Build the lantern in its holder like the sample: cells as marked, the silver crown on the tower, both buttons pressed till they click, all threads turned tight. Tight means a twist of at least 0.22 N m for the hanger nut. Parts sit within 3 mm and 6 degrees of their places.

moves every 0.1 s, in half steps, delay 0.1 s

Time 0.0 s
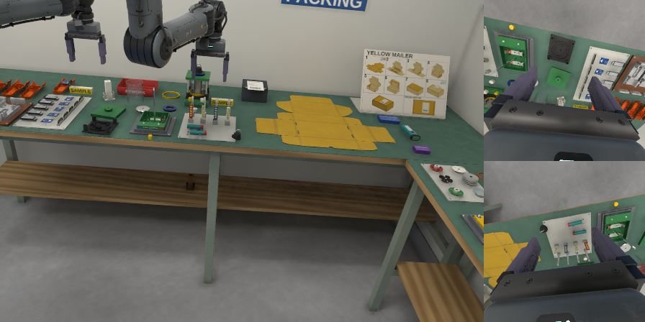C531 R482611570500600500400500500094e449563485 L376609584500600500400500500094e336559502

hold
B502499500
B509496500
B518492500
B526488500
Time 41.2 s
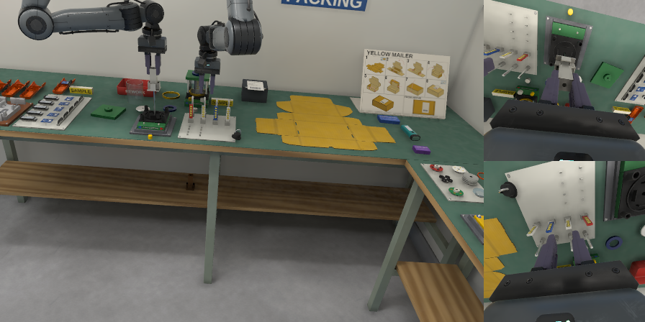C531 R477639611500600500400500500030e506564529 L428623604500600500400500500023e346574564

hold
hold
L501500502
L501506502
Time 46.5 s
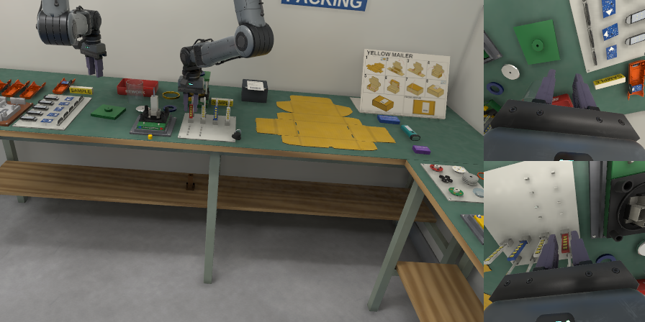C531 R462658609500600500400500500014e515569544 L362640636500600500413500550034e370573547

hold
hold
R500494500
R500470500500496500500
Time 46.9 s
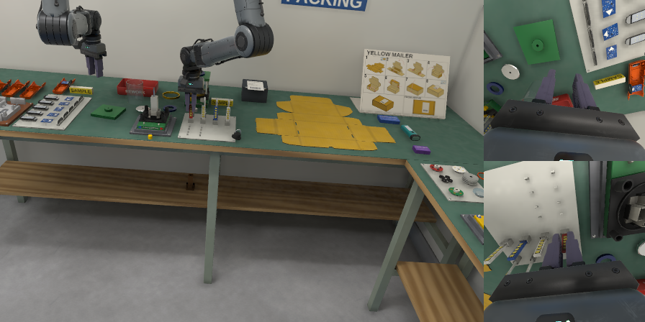C531 R462658609500600500400500500013e515568544 L362640636500600500413500550034e370573547

R498448499500488500500
R482452495500458500500
R464470490500426500500
R455478491500408500500
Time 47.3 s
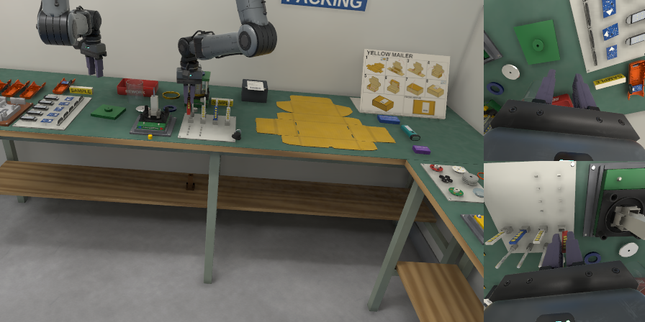C531 R458649608500600501405500468013e518568546 L362640636500600500413500550034e370573547

R451476490498402501500
R450476486498400501500
R450476486500402500500
R455478489500410500500
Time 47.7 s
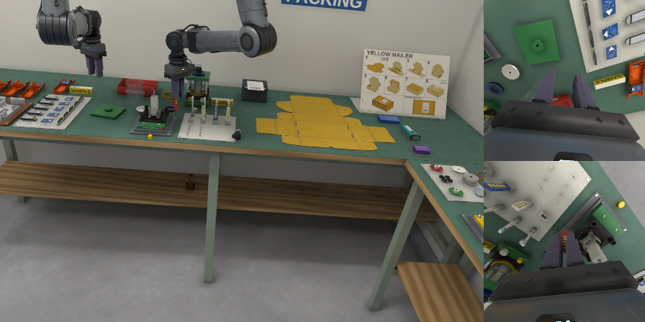C531 R447643606500600500454500411013e517570554 L362640636500600500413500550034e370573547

R462482491498422501500
R470490492498444501500
R482498495500466500500
R493500498500482500500
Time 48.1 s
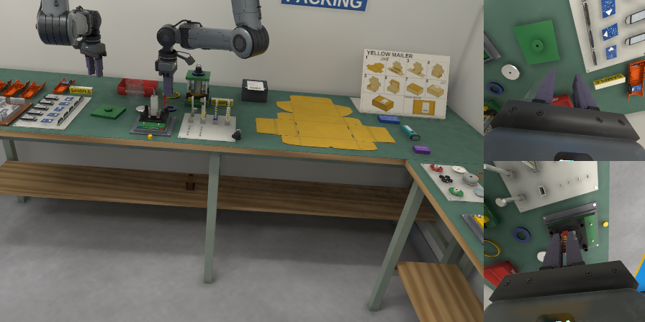C531 R441641604500600500498500400013e512573557 L362640636500600500413500550034e370573547

hold
hold
hold
hold
R481500500
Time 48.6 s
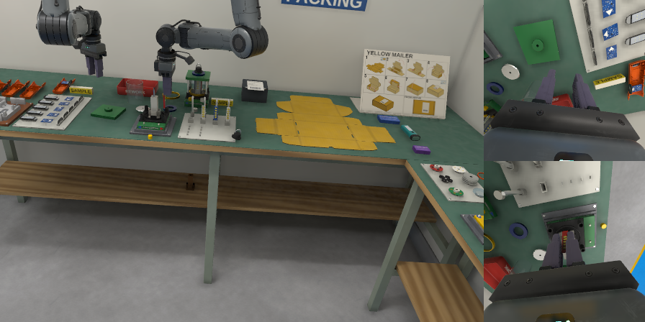C531 R440641604500600500501500400013e512573557 L362640636500600500413500550034e370573547

R462500499501500498500
R466504500
R483506499499500498500
R495510497
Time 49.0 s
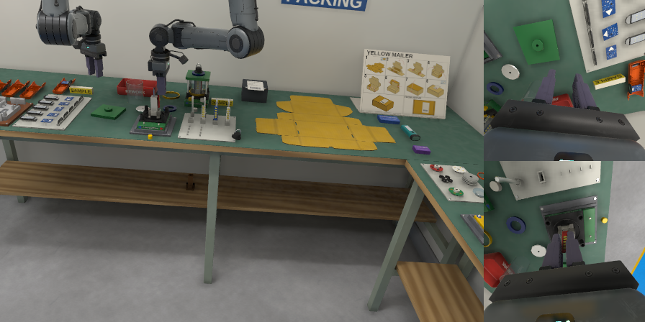C531 R434641604501600500501500400013e508574561 L362640636500600500413500550034e370573547

R498510499
R501512502
R500514500
hold
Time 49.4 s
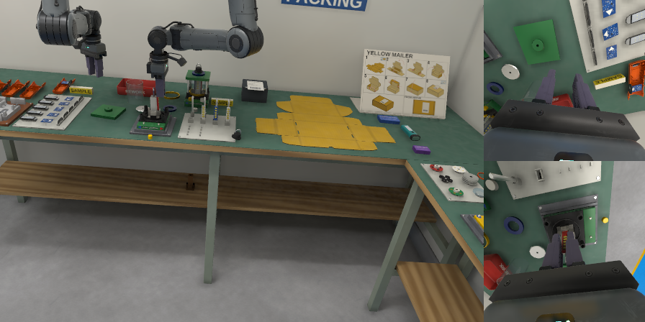C531 R434644604502600500500500400013e509574564 L362640636500600500413500550034e370573547

hold
hold
R498520501
R498536501500500500511e510498541
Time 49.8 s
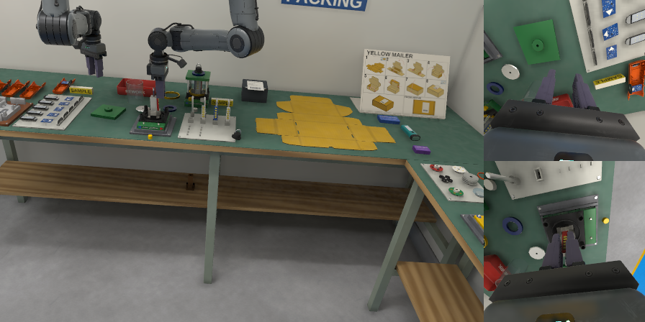C531 R434645603501600500500500400013e510574566 L362640636500600500413500550034e370573547

R501526502e507498531
hold
hold
hold
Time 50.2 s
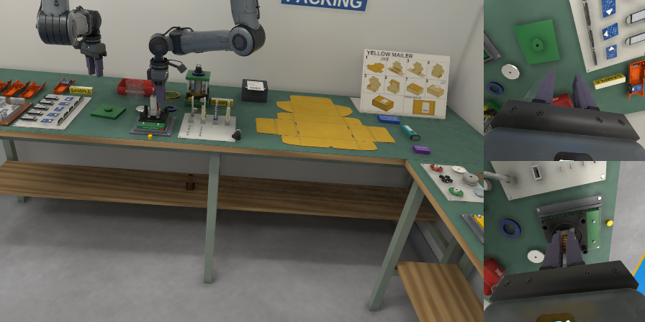C531 R434649604501600500500500400018e511574570 L362640636500600500413500550034e370573547

hold
R500494500
R510468499500502500500
R525446501500508500506
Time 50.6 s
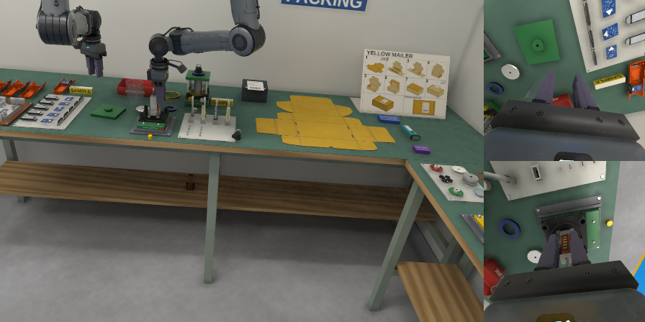C531 R434648604501600500500500400024e511574566 L362640636500600500413500550034e370573547

R549466504500540500500
R567494509500574500500
R582508515502594499500
R584512514502600501500
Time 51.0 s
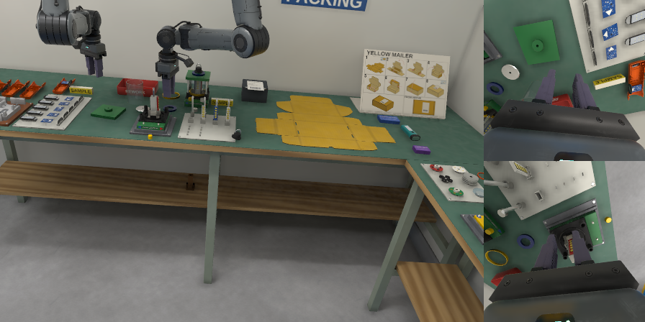C531 R446642605501600499462500408030e517570553 L362640636500600500413500550034e370573547

R586512514502602501500
R586512514500600500500
R577512514500590500500
R564510512502578499500
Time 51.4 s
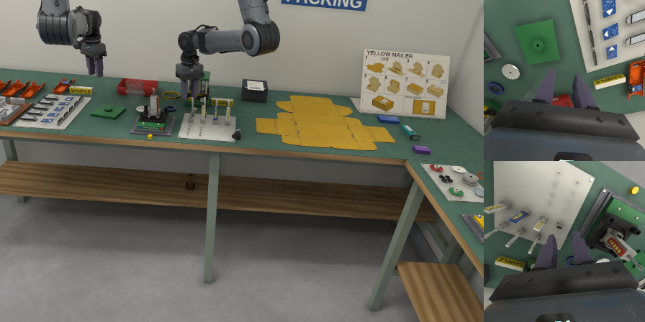C531 R466645608500600499408500461030e516565538 L362640636500600500413500550034e370573547

R549508508502558499500
R529508506500536500500
R513506502500518500500
hold
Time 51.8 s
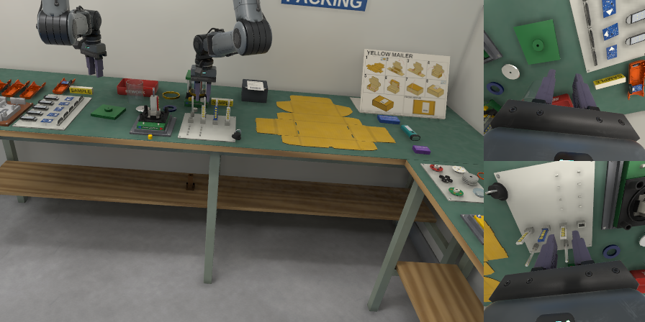C531 R475647610500600500400500499030e512564532 L362640636500600500413500550034e370573547

hold
hold
hold
hold
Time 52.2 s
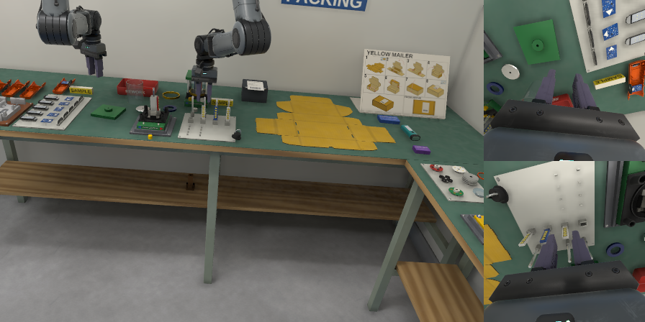C531 R475647610500600500400500500030e512564532 L362640636500600500413500550034e370573547

R500526500
R500550500
R500552500
R499540498
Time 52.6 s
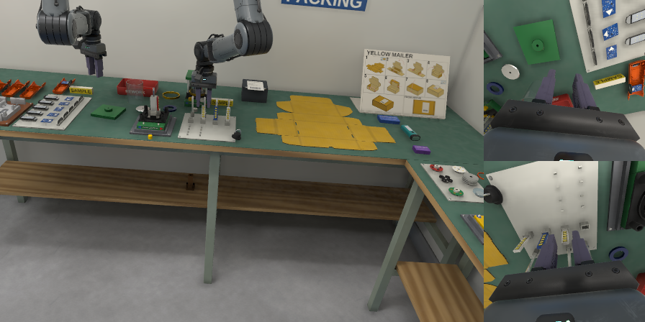C531 R475656610500600500400500500030e514565536 L362640636500600500413500550034e370573547

R499522498
R500508500500500500470
hold
hold
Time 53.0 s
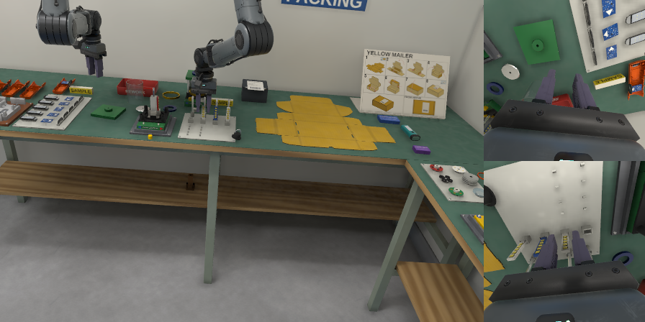C531 R475659610500600500400500500030e514566538 L362640636500600500413500550034e370573547

hold
hold
hold
R500494500
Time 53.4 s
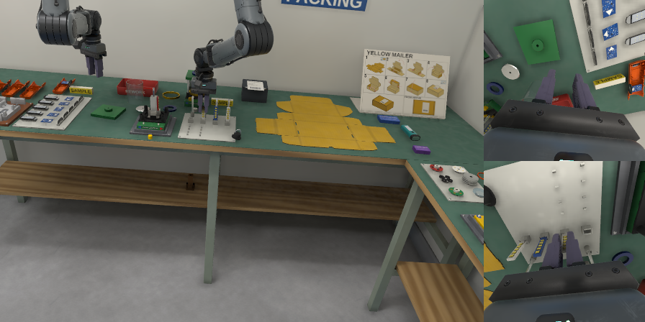C531 R475659609500600500400500500013e514566537 L362640636500600500413500550034e370573547

R498470501502496499500
R494446502503488497500
R483456507505466490500
R472478511510444484500
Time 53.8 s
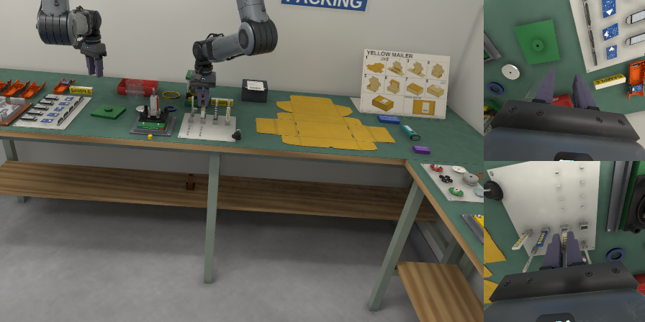C531 R473650610503600503401504487013e521564540 L362640636500600500413500550034e370573547

R468486512511432480500
R467488508508426477500
R462488507504422474500
R459486508499414471500
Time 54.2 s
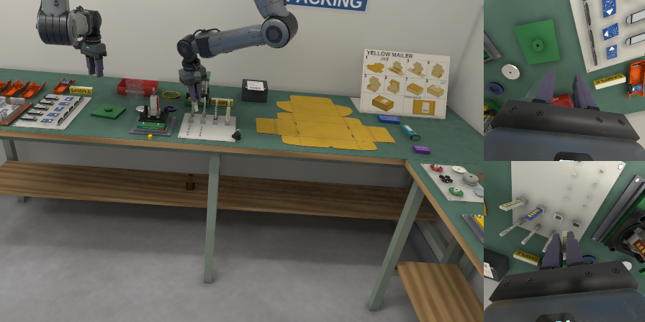C531 R465647612516597516425523438013e536563572 L362640636500600500413500550034e369573547

R453484510493406469500
R445484511486402469500
R442484509482402470500
R442482507478402475500
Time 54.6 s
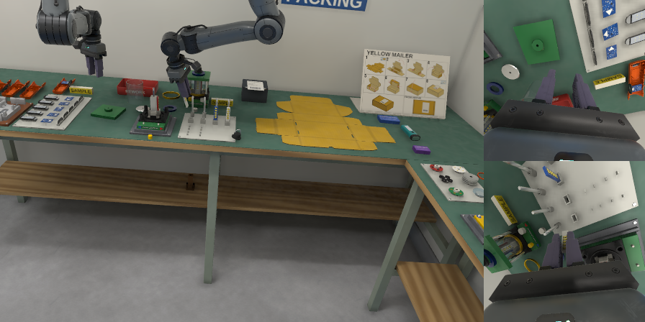C531 R454644615525594523494525403013e526567586 L362640636500600500413500550034e369573547

R444482509471402480500
R444484507469402487500
R440486504469402493500
R441484505468402499500
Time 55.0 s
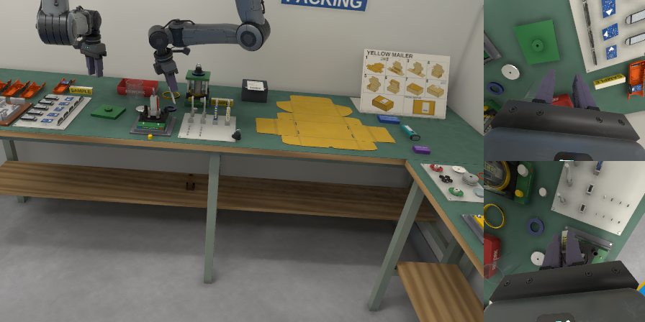C531 R441640616519597518565501424013e512573579 L362640636500600500413500550034e370573547

R442486503468404506500
R448490501472410511500
R454496501477420513500
R469510501485442511500
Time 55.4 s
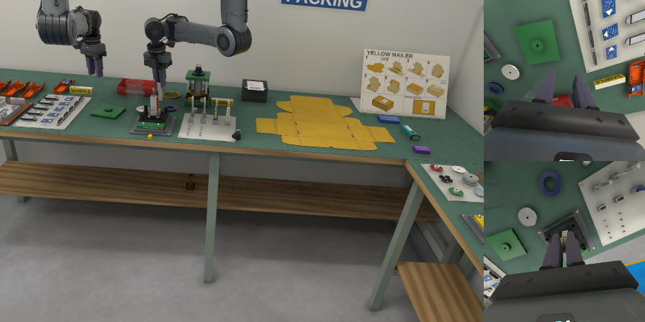C531 R429638617504600504599497484013e496576569 L362640636500600500413500550034e370573547

R484520501492466507500
R496516501497484503500
hold
hold
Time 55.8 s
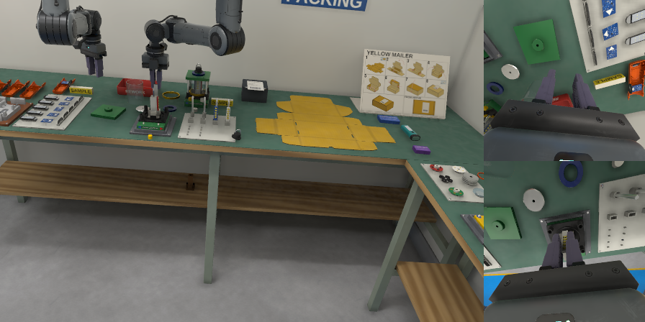C531 R427641617500600500600500500013e494576572 L362640636500600500413500550034e370573547

hold
R500500479
R500500460
R500504465
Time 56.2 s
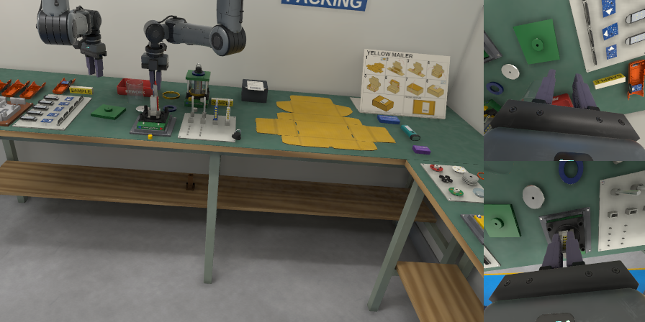C531 R427641612500600501600500500013e497576570 L362640636500600500413500550034e370573547

R499506484
R501508496
R499510498
R499512498
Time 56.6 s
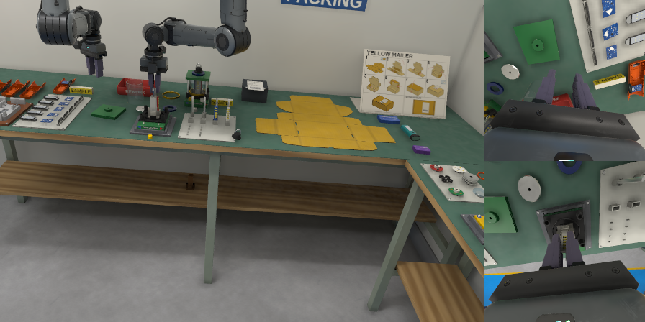C531 R427643610500600501600500500013e499576572 L362640636500600500413500550034e370573547

R500514500e505500524
Re501500518
hold
hold
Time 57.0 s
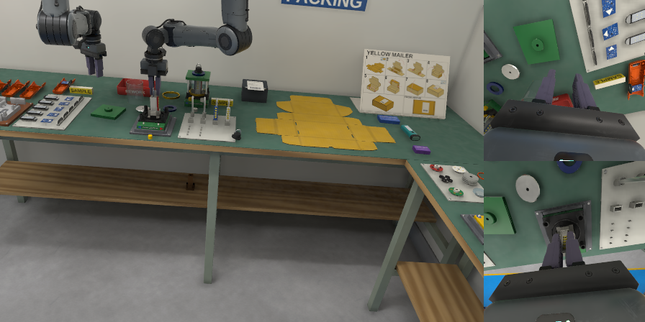C531 R427644610500600501600500500013e500576575 L362640636500600500413500550034e370573547

hold
hold
R498520501
R500536500500500500511
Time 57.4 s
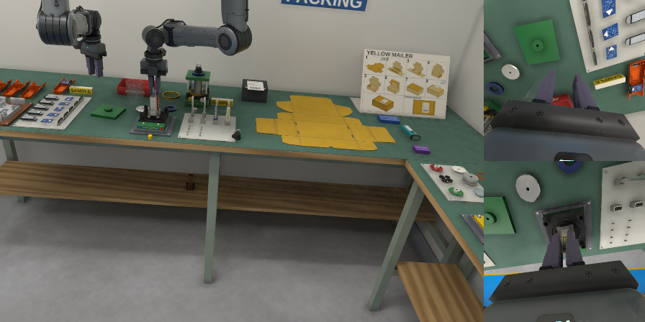C531 R427646610500600501600500500013e501576578 L362640636500600500413500550034e370573547

R502526499
hold
hold
hold
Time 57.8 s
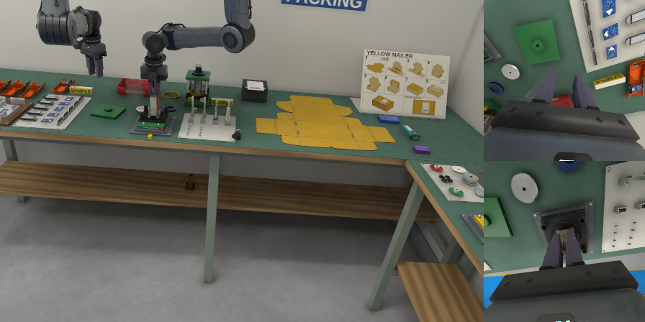C531 R427649610500600500600500500020e503575581 L362640636500600500413500550034e370573547

hold
R499496502
R498470513
R502446520500508500500
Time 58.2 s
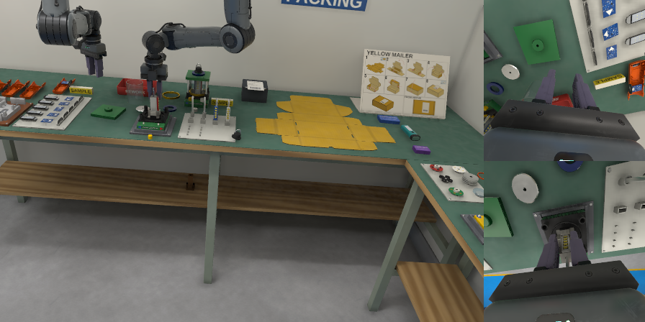C531 R427646611500600501600500500024e501576579 L362640636500600500413500550034e370573547

R527462513500540500500
R552492501500572500506
R568504496499592498500
R568504498500600500500
